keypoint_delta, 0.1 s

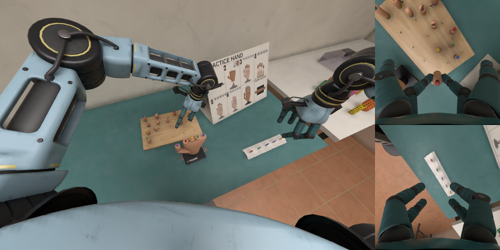R 350 367 231, 0 100 0, 14 0 99, 45, tips 19 -31 131, 19 31 131, -19 31 131, -19 -31 131. L 1 451 360, -23 97 10, 37 -1 93, 112, tips 19 84 122, 19 -84 122, -19 -14 131, -19 14 131. Base. Camera 567, 0 83 55, 100 0 0

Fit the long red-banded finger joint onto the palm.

R500500500t500499500i500501500m500501500r500500500 L497449449460501491527497474t500500500i500500500m500515493r500485493 B500500500
